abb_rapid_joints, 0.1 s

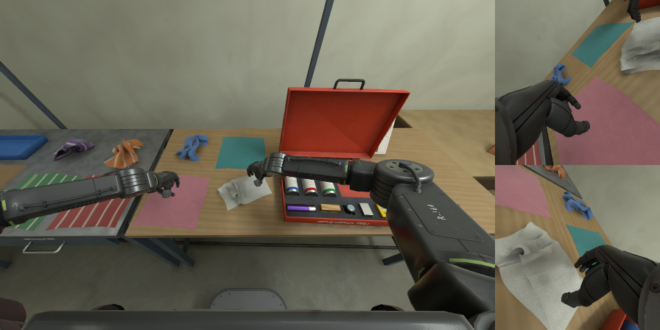R joints 71 29 -100 89 46 -41 44, 555 -30 62, 1 0 -100, 81 58 1, 50, tips 13 8 104, 18 71 105, 3 71 106, -11 71 102, -23 73 92. L joints 83 71 -112 118 38 -42 63, 476 279 102, 0 0 -100, -99 17 0, 15, tips 13 -20 105, 12 -59 106, 5 -37 62, -8 -34 56, -18 -33 50. Torso joints 774. Base. Head 0 49. Camera 132 2 641, 66 0 -75, 0 -100 0
T_ROB_R: MoveAbsJ [71.4,28.8,-99.6,89.0,46.5,-41.0,44.3], vmax, fine, tool0;
T_ROB_R: g_MoveTo 50.0;
T_ROB_R: Set_thumb [12.9,8.1,104.4];
T_ROB_R: Set_index [17.8,70.6,105.5];
T_ROB_R: Set_middle [3.2,70.7,105.6];
T_ROB_R: Set_ring [-10.7,71.0,102.4];
T_ROB_R: Set_little [-23.2,72.6,91.6];
T_ROB_L: MoveAbsJ [82.6,71.1,-111.9,117.6,37.6,-42.2,63.0], vmax, fine, tool0;
T_ROB_L: g_MoveTo 15.3;
T_ROB_L: Set_thumb [12.5,-20.0,104.6];
T_ROB_L: Set_index [12.4,-58.9,105.5];
T_ROB_L: Set_middle [5.0,-36.9,62.0];
T_ROB_L: Set_ring [-8.3,-33.8,55.5];
T_ROB_L: Set_little [-18.2,-33.0,50.2];
Set_torso [773.5];
Set_base [0.0,0.0,0.0];
Set_head [0.1,48.8];

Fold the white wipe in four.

T_ROB_R: MoveAbsJ [70.3,28.4,-99.8,88.0,45.6,-40.1,44.4], vmax, fine, tool0;
T_ROB_R: Set_thumb [13.0,7.9,104.4];
T_ROB_R: Set_index [17.7,70.8,105.5];
T_ROB_R: Set_middle [3.2,70.9,105.6];
T_ROB_R: Set_ring [-10.7,71.1,102.4];
T_ROB_R: Set_little [-23.1,72.6,91.6];
T_ROB_L: MoveAbsJ [82.0,66.4,-111.8,117.5,38.4,-44.1,62.0], vmax, fine, tool0;
T_ROB_L: Set_thumb [12.7,-20.1,104.6];
T_ROB_L: Set_index [12.2,-58.7,105.5];
T_ROB_L: Set_middle [4.9,-37.5,61.8];
T_ROB_L: Set_ring [-8.4,-33.9,56.0];
T_ROB_L: Set_little [-18.0,-33.3,49.4];
Set_head [0.2,48.7];
